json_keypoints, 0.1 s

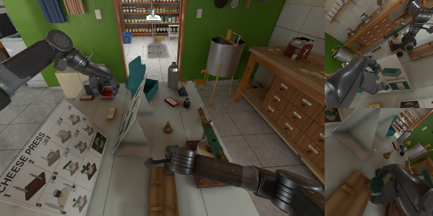R 431 -78 75, 0 0 -100, 100 1 0, 64, tips 15 7 125, 24 86 126, 6 86 125, -10 40 66, -21 39 60. L 601 162 337, 0 0 -100, -20 98 0, 31, tips 15 -24 124, 23 -70 125, 6 -70 125, -10 -40 66, -22 -40 59. Base. Camera 81 -8 667, 78 -8 -62, -10 -99 0
{"right": {"points": [430.2, -78.2, 195.4, 388.3, -78.7, 75.3, 472.8, -78.0, 75.5], "thumb": [14.7, 6.8, 124.9], "index": [23.5, 86.3, 125.8], "middle": [6.5, 86.2, 125.4], "ring": [-9.7, 40.0, 65.7], "little": [-21.4, 38.8, 59.8]}, "left": {"points": [601.3, 162.3, 457.3, 596.3, 187.2, 337.2, 606.5, 137.2, 337.3], "thumb": [15.1, -23.8, 124.1], "index": [23.5, -69.6, 125.4], "middle": [5.8, -70.0, 124.7], "ring": [-9.8, -40.3, 66.0], "little": [-21.5, -39.6, 59.1]}, "base": [0.0, 0.0, 0.000]}

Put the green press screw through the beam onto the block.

{"right": {"points": [430.3, -78.4, 195.7, 398.5, -78.8, 75.6, 462.9, -78.3, 75.8], "thumb": [14.7, 16.9, 124.9], "index": [23.5, 75.9, 125.8], "middle": [6.5, 73.7, 125.4], "ring": [-9.8, 40.2, 65.2], "little": [-21.2, 38.7, 59.9]}, "left": {"points": [601.4, 162.2, 457.2, 596.4, 187.1, 337.3, 606.5, 137.4, 337.2], "thumb": [15.0, -24.0, 124.0], "index": [23.5, -69.5, 125.2], "middle": [5.8, -70.4, 124.7], "ring": [-9.8, -40.2, 65.3], "little": [-21.5, -39.6, 58.9]}}
